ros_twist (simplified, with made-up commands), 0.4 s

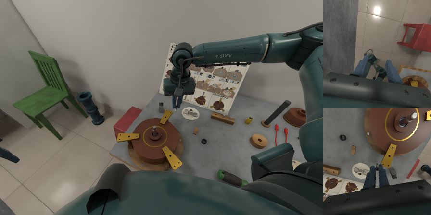R 436 -201 143, 0 0 -100, 24 97 0, 10. L 331 328 182, 1 0 -100, 70 -71 1, 46. Base. Head -18 46. Camera 106 -25 506, 66 -22 -72, -32 -95 0

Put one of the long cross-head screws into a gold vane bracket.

right_twist: {linear: {x: 0.010, y: 0.096, z: -0.017}, angular: {x: 0.00, y: 0.00, z: 0.56}}
right_gripper: {position: 0.000}
left_twist: {linear: {x: 0.000, y: 0.000, z: 0.000}, angular: {x: 0.00, y: 0.00, z: 0.00}}
left_gripper: {position: 0.046}
cmd_vel: {linear: {x: 0.000, y: 0.000}, angular: {z: 0.000}}
head: {pan: 0.00, tilt: 0.00}
